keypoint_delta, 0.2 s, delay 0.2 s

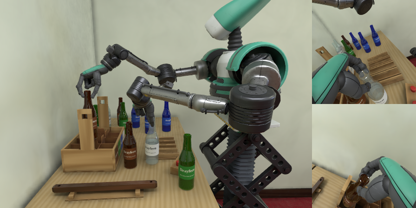R -275 139 816, -10 95 -29, -99 -11 -2, 21, tips 15 29 124, 24 64 125, 6 65 125, -10 43 56, -22 41 51. L -20 246 797, 21 94 27, 16 24 -96, 20, tips 14 -29 124, 24 -65 125, 6 -64 125, -11 -43 56, -22 -42 51. Base. Camera 1238, 0 21 98, 100 1 0

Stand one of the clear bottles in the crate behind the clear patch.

R499509502485498500514501500t502523492i498490497m500489496r500500500l500500500 L500499500498497514503504486t503477492i498514496m500508497r500500500l501500500 B500500500
